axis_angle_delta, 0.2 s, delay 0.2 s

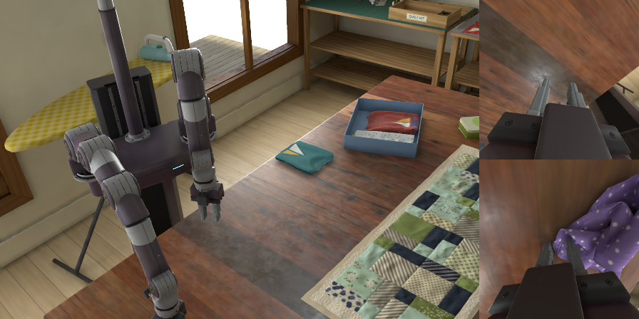R 551 -145 14, 4 -5 -100, 53 -85 6, 27. L 330 99 211, 1 -1 -100, -68 -73 0, 35. Base. Camera 1449 -268 1214, -76 33 -56, 45 89 -9

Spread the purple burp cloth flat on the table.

right position: 0.2 -0.5 -0.2; rotation: 0.82 0.57 0.05 0.5; gripper: 2.0
left position: 0.0 0.0 0.0
base: 0.0 0.0 0.0
